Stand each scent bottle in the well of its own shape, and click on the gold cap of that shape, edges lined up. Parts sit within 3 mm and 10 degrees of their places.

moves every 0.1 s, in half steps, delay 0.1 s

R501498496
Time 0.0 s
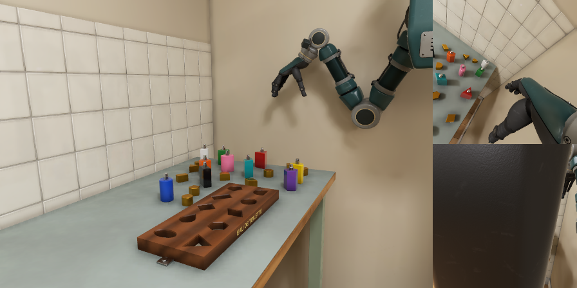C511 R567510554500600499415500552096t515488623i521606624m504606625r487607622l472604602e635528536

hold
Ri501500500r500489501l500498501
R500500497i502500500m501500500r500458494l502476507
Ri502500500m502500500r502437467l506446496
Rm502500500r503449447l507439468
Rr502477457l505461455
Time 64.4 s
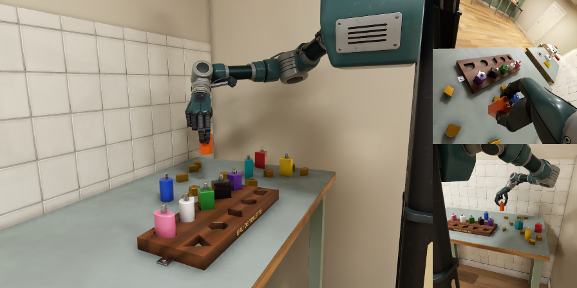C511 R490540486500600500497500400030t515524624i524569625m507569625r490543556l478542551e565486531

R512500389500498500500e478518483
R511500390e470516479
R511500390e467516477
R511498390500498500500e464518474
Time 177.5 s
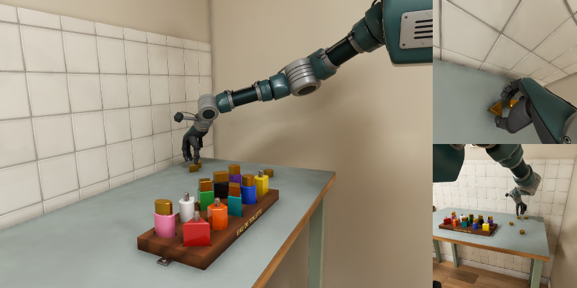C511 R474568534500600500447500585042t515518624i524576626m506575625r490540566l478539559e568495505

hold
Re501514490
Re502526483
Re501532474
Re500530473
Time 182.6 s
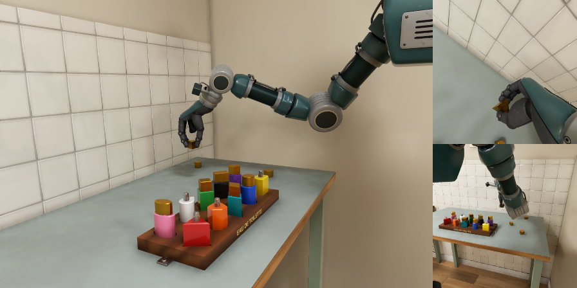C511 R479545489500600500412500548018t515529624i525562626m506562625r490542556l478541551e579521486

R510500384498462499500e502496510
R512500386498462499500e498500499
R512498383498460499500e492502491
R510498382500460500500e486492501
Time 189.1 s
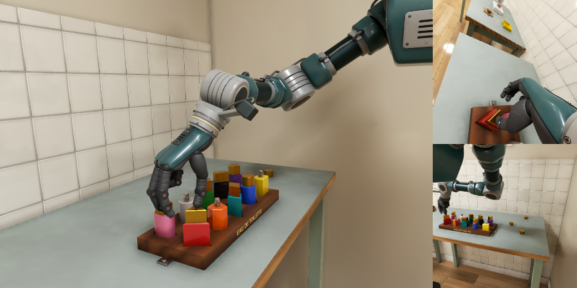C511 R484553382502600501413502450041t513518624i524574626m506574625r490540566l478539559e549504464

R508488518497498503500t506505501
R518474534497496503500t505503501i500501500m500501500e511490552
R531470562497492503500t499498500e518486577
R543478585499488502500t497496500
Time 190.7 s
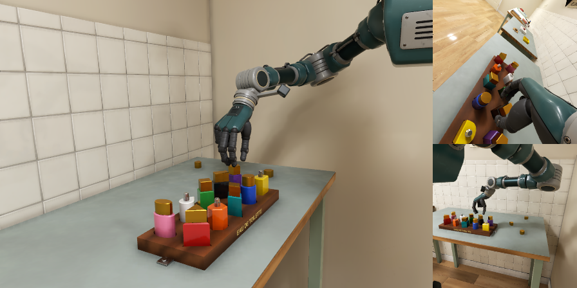C511 R514547448501600500444500417041t515519624i524575626m506575625r490540566l478539559e587488521

R546500596500476500500
R546500596500474500500
R545500595502476501500e554476518
R545500595503476500500
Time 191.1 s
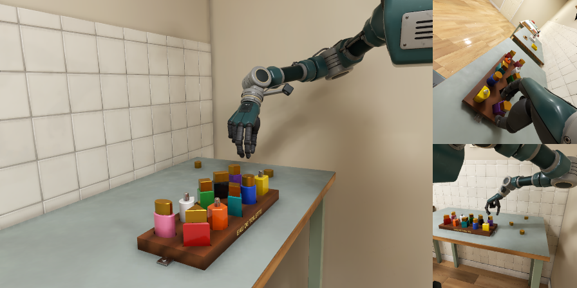C511 R524547472500600499461500408041t515519624i524575626m506575625r490540566l478539559e605482528

R545500595501478498500
R545504595500478500500
R545512595500480500500
R543520593501482498500
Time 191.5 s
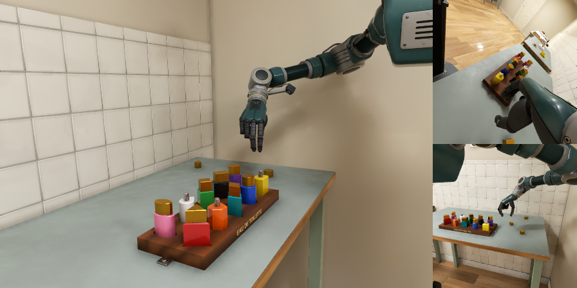C511 R532548490500600500475500403041t515519624i524575626m506575625r490540566l478539559e612479529

R540540585501484498500e514502499
R535558570502484501500e500510497
R525568548502488501500e491518495
R515566526501492498500
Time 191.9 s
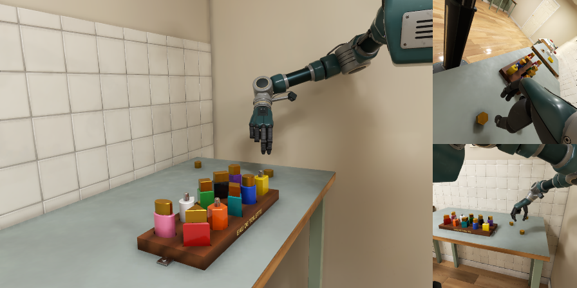C511 R540556509500600499487499401041t515519624i524575626m506575625r490540566l478539559e616480529

R506552511
R503532503
R501514498502500501500
hold
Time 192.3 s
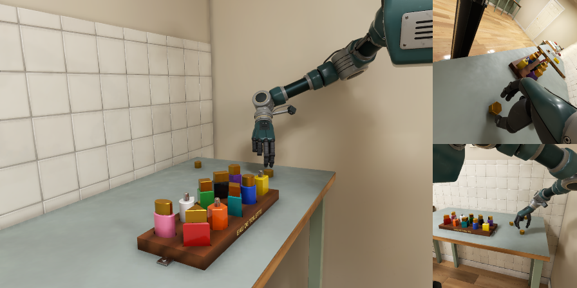C511 R542567513500600499490499400041t515519624i524575626m506575625r490540566l478539559e613484528

hold
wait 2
R498498496
hold
hold
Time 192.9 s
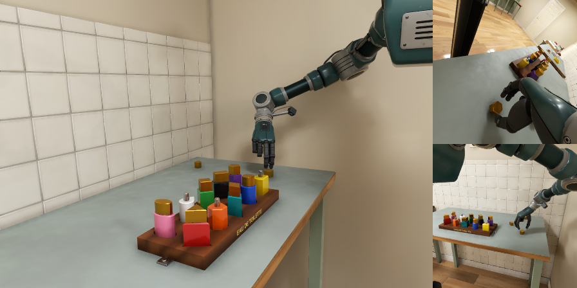C511 R542567513500600500490500400041t515519624i524575626m506575625r490540566l478539559e613484528

hold
R501518496
R502538494t500503500i500496500m500497500
R502540494t500509500i500490500m500491500
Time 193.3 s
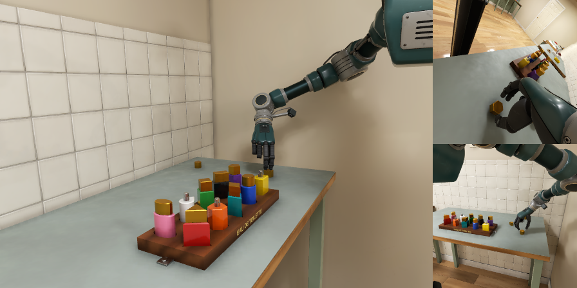C511 R542570513500600500490500400041t515519624i524574626m506575625r490540566l478539559e613485527

R501528496t500512500i500487500m500488500
R501514496t500511500i500486500m500487500
R503506497t500500499i499498500m500498500
Rt501506498i499497498m500500498r500500499
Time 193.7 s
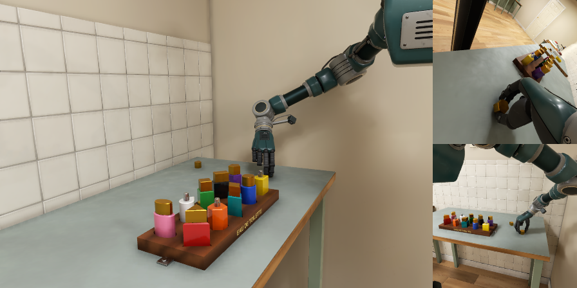C511 R542575512500600500490500400024t514525625i525564627m506564627r490540566l478539559e611488526

Rt502513496i498496497m500499497r500500497l501500497
Rt502515496i499494497m500496497
Ri499493498r500500497
Rt502513497i499491498m500495499r500500497l501501498
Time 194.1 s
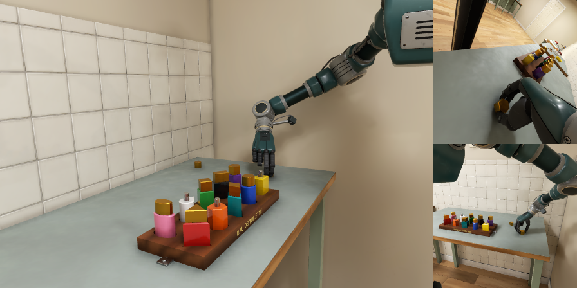C511 R542576513500600500490500400023t515527624i524565625m506565624r490540563l479539557e611488526

Rl501501498
Rr500500497l500500498
Rr500500497l500500498
R500496497
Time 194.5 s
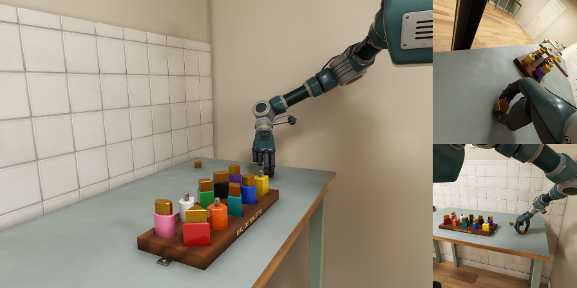C511 R542575512500600500490500400023t515527624i524565626m506564625r490540560l479540554e611488526

R500476497r500501498l500501498
R498450496
R495422490500506500500
R491406479500512500500t503513497r500501498l500501499e524456515
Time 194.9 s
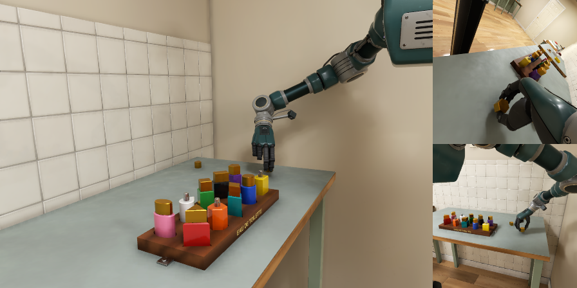C511 R542569512500600500490500401022t515527624i524565626m506564625r490541558l478541552e613486527

R484402460500518500500e522456514
R477412441500520500500e518464510
R471432424500522500500r499502499
R464452410500524500500
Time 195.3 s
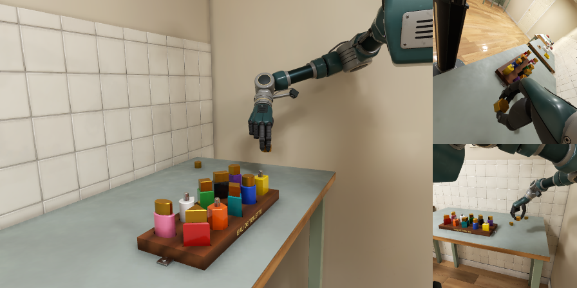C511 R538549503500600500477500403022t515527624i524565626m506564625r490542556l478541551e618478530

R461472402497528500500
R460488396497530500500
R461498395500530500500
R461498395500530500500
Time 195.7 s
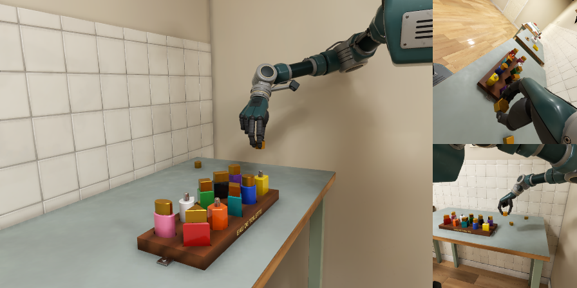C511 R530545483500600500458500409022t515527624i524565626m506564625r490543556l478542551e614478530

R460498396499532502500e450512491
R460500396499532502500
R460500396500532500500
R461500395498534499500
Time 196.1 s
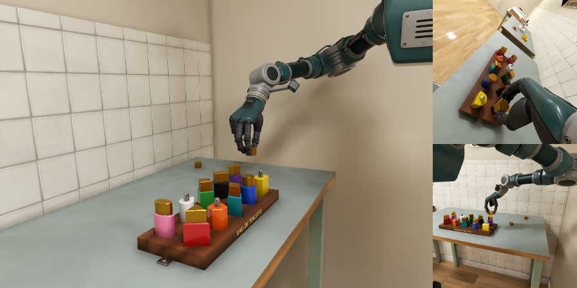C511 R520545458500600500436500423022t515527624i524565626m506564625r490543556l478542551e599483526

R461498395500534500500
R460498396500532500500
R460500396499530502500
R460500396499528502500
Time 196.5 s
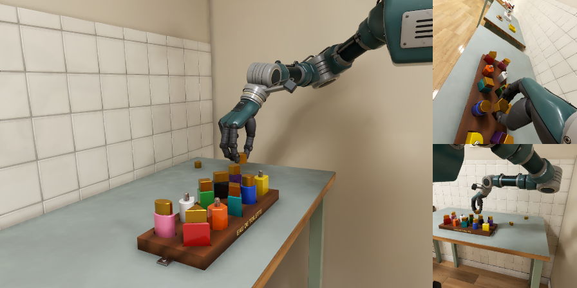C511 R513544439501600500422500438022t515527624i524565626m506564625r490543556l478542551e587490519

R460500396500526500500
R462502398500524500500
R463508402502522501500i498490497e432532417
R467514407502518501500
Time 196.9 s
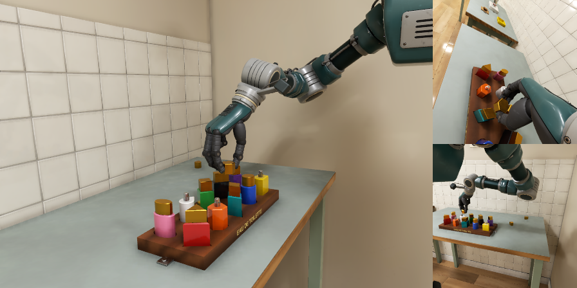C511 R504545418501600499412500453022t515527624i524565626m506564625r490543556l478542551e571501503

R474520427502512501500
R481526449500508500500
R491526474
R499522492
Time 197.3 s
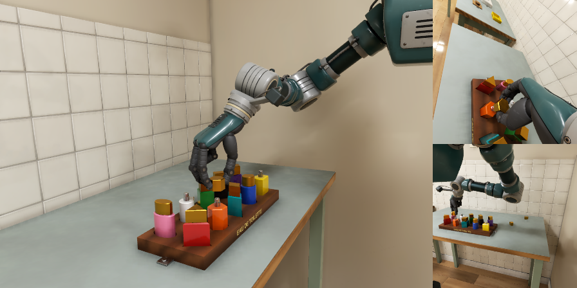C511 R499549404501600500408501461022t515527624i524565626m506564625r490543556l478542551e562506488

R503514500
hold
hold
hold
R501502498503496503500
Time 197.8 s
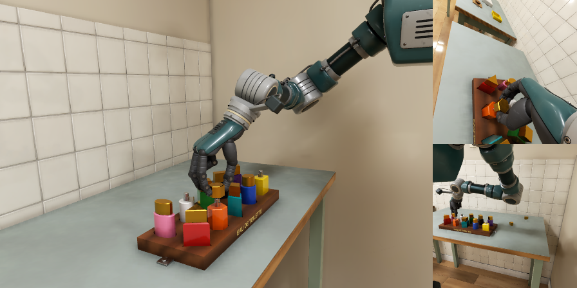C511 R499552404500600500408500461022t515527624i524565626m506564625r490543556l478542551e562508487

R501508498506494502500
R501516498
R503522497
R503524497500498500500
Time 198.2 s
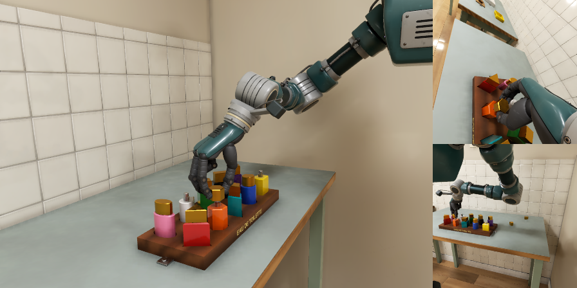C511 R499554404499600502409500459022t515527624i524565626m506564625r490543556l478542551e562508487

R501518498t502510498i499493498m500498499
R501510498t501503500i499497500m500499500
R501504498t500499500i500501500m500501500
Rt500499500i500501500m500501500
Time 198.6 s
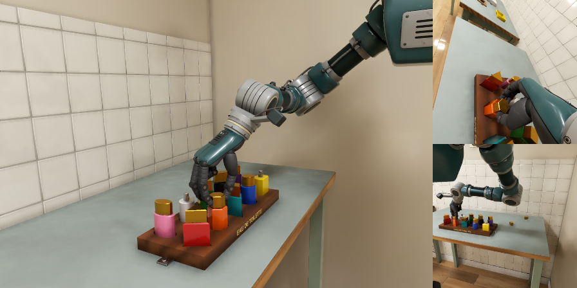C511 R499557404499600502409500458024t515526624i524566626m506565625r490543556l478542551e563509486

R501498498t500498500i500502500m500502500
R500488497t500498500i500502500m500503500
R500476497t500495500i500507500m500507500r500499501l500499501
R501472496t500496500r500499502l500499504e488484505
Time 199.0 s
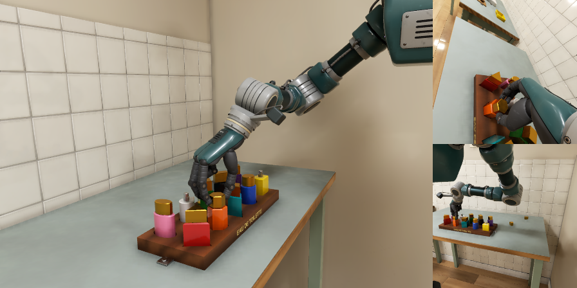C511 R499556404499600502409500458029t515524624i524568626m506567625r490543556l478542551e563509486

R503474497t500498500i500504499r500498506l500499503
R501484498r500499504l501499505
Rr501497504l501499504
Ri499500500r500498503l501499504
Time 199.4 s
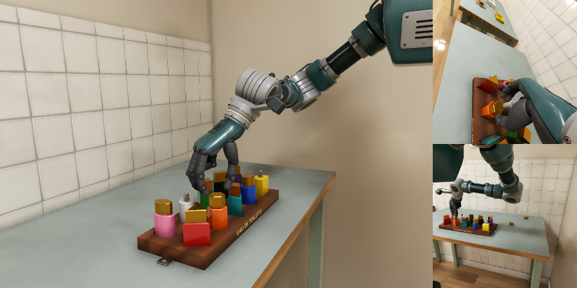C511 R499551404499600502409500458037t515521624i524573625m506573625r490541561l478540556e561506487

Rr500499503
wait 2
Rr500501501
R503502497r500501501
Rr500501501
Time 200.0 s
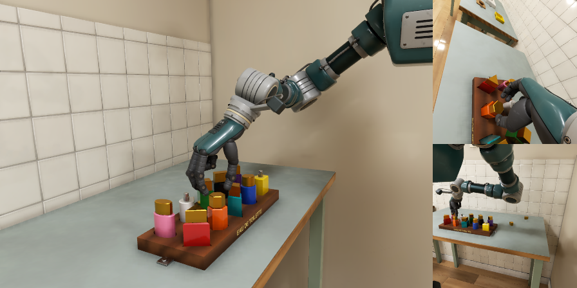C511 R499551404499600502409500458037t515521624i523573625m506573625r490540565l479539559e561507487

Rr500500501
Rr500500501
hold
R495500496
R487498491498500499500
R481498486
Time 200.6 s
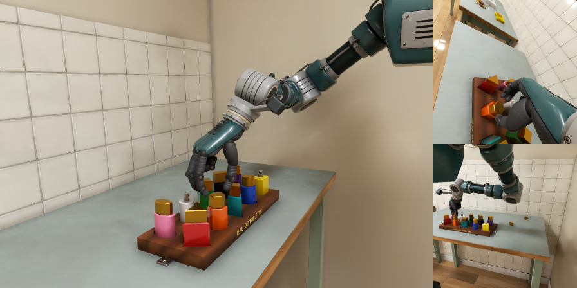C511 R498552404499600502409500458037t515521624i523573625m506573625r490540566l479539559e561507487

R479500484497500500500
R483502486
R491504492
R495510496
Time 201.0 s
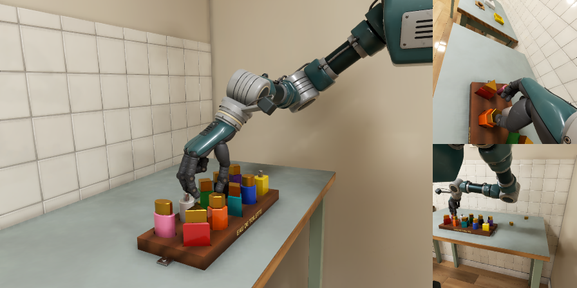C511 R494552401500600500409500458037t515521624i523573625m506573625r490540566l479539559e559506484

R498518499
R501528498
R500538500
R502542501
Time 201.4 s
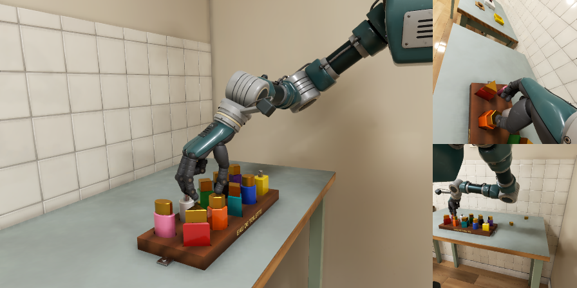C511 R494552400499600500410499457038t514519624i523573625m506573625r490540566l479539559e559507483

hold
R502542504500502500500t502503501
hold
Rt503504502
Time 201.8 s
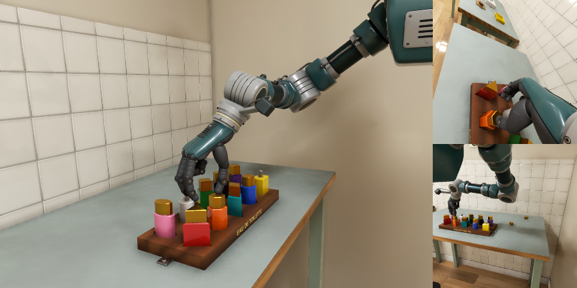C511 R494553400501600500410501457039t513519623i523573625m506573625r490540566l479539559e558506482

R502530504
R502514504t504504502
R499498513499502504500t504504501
R498480530499504504500
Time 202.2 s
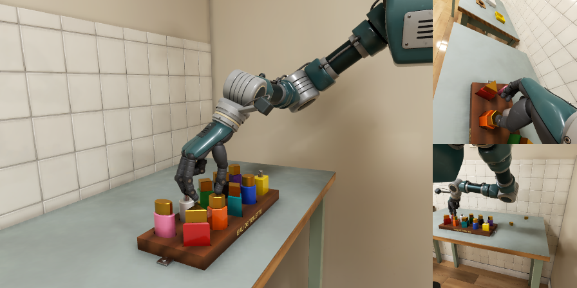C511 R494552401502600501409502458038t515520625i523573625m506573625r490540566l479539559e558506482

R495470557499506504500e515480547
R494472583499510502500t499499499e523474559
R493484603498514499500t498498499
R491492608500516500500
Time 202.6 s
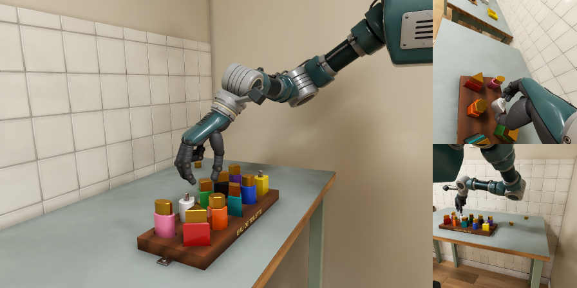C511 R492548415501600500407501463035t517523625i523573625m506573625r490540566l479539559e561503491

R491498608500518500500
R491498608500520500500
R492500610500520500500t500499500
R491500608502522501500e539480544
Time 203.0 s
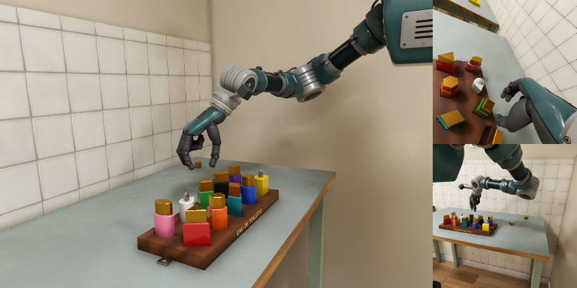C511 R490547438501600499403501476037t515521624i523573625m506573625r490540566l479539559e570500503

R491500608502524501500
R491500608503524500500
R491500608500524500500
R491498608500524500500
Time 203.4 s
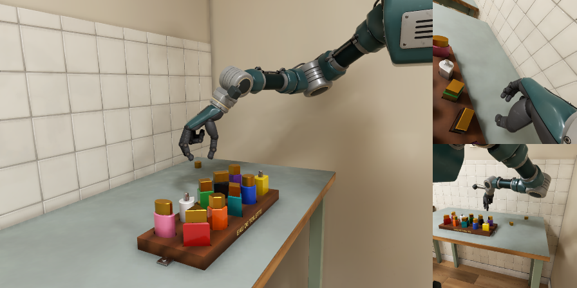C511 R487547462501600500400501493037t515521624i523573625m506573625r490540566l479539559e579497512

R491498608500524500500
R491498608502524501500
R491500608502526501500e518482519
R491500608502526501500
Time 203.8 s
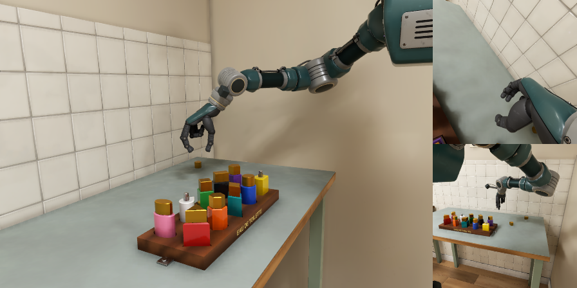C511 R485547486501600499401501511037t515521624i523573625m506573625r490540566l479539559e585494516

R491498608502524501500
R493498608500524500500
R491498608500522500500
R491498608502522501500
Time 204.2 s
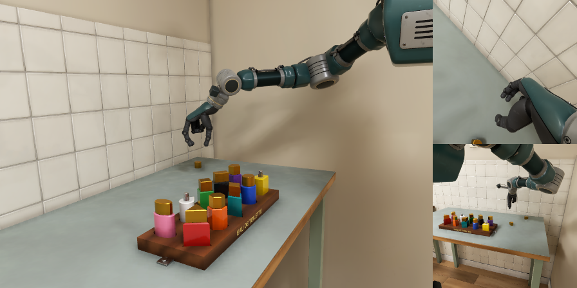C511 R482548513501600499405501531037t515521624i523573625m506573625r490540566l479539559e587490519

R492502607502520501500
R492510607502520501500
R491528601502518501500e471494491
R492548591502516501500
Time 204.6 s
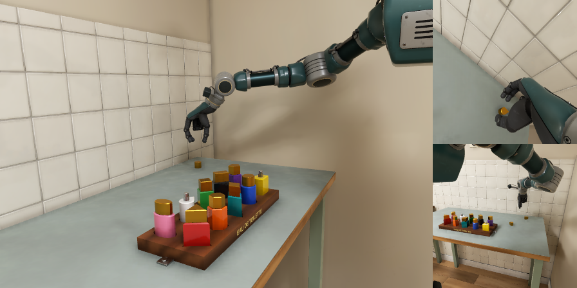C511 R480549534500600499410501543037t515521624i523573625m506573625r490540566l479539559e586489519

R494562571503514500500
R499570544503510500500
R500564521502506501500
R500546506
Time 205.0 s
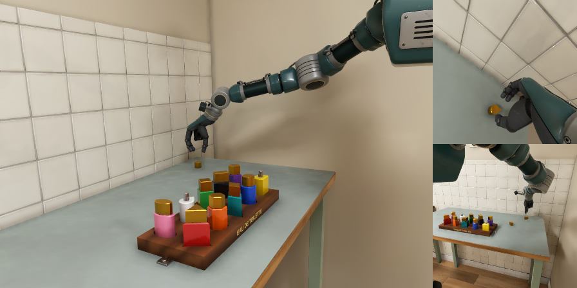C511 R479563548500600499414501550037t515520624i523573625m506573625r490540566l479539559e578491514

R501526498
hold
hold
hold
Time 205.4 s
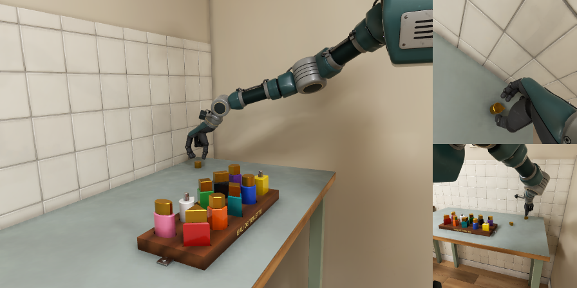C511 R478568548500600500414500551037t515520624i523573625m506573625r490540566l479539559e575494511

hold
hold
R502496494
R502494494
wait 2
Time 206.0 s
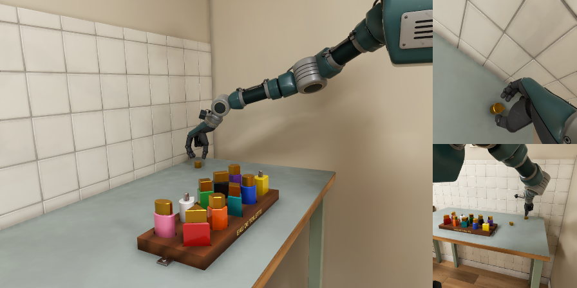C511 R478568548500600500414500551037t515520624i523573625m506573625r490540566l479539559e575494511

hold
R501518496
R502538494t500503500i500498500m500498500
R502540494t500508500i500492500m500492500
R504528495t500512500i500489500m500489500
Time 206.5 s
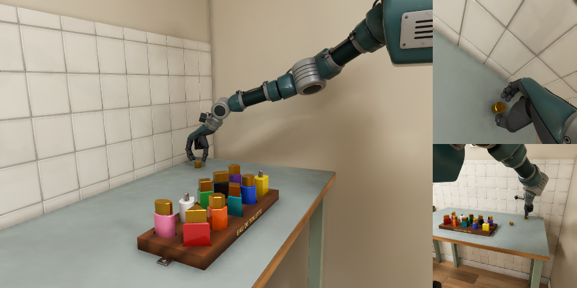C511 R478573548500600500414500551035t515522624i523572625m506572625r490540566l479539559e572496508

R504514495t500511500i500489500m500488500
Rt500503500i500497500m500499500
Rt500505498i500501499m500500498r500500499
Rt501511496i499499498m500497497r500500497l500500497
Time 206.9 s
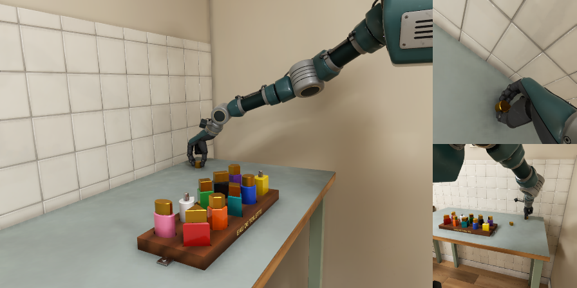C511 R478575548500600500414500551022t515527625i524564626m506565626r490540566l479539559e571497507

Rt501513495i499496498m500495497l501500497
Rt501511497m500494498r500500497
Rt501511497i499493499m500492498r500500497l501501498
Rl501501498
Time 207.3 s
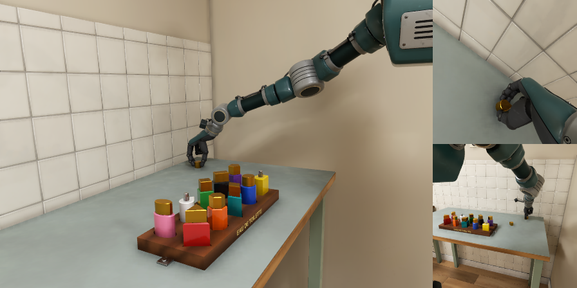C511 R478576548500600500414500551020t516530623i523565625m506565624r490540563l479539556e571497507

Rr500500497l500500498
Rt500512497r500500497l500500498
R504494495
R502476494m499494498r500501498l500501498
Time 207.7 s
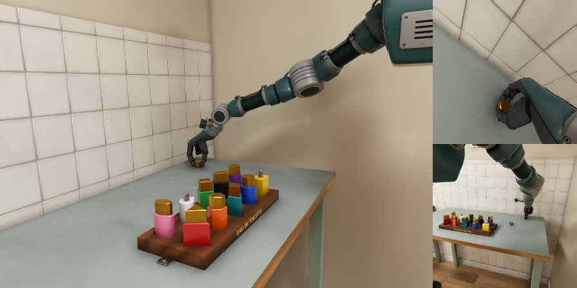C511 R478576548500600500414500551020t516529624i523564625m507564625r490540560l479540554e571497507

R502452491
R503426476500502500500
R502414454500504500500i500495499r500501499l500501499e537472540
R501422429500506500500
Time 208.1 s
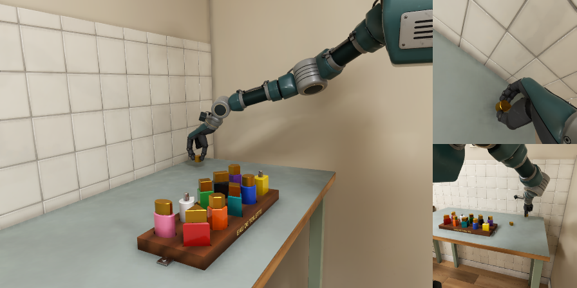C511 R479567546500600500414500551020t515529624i523564625m506565625r490541558l479541552e577494512

R501440411500506500500
R503462396498506499500i499495498r499501499
R504476392498508499500
R502488388498508499500
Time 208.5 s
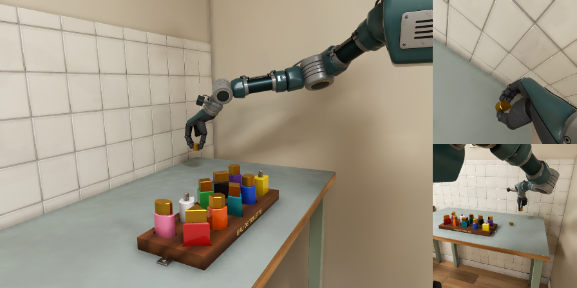C511 R479554529500600500417500555020t515529624i524564625m506565625r490542557l478542551e583492517

R502494388500508500500e482514484
R502496391501508498500
R502494391501508498500
R504496389498510499500
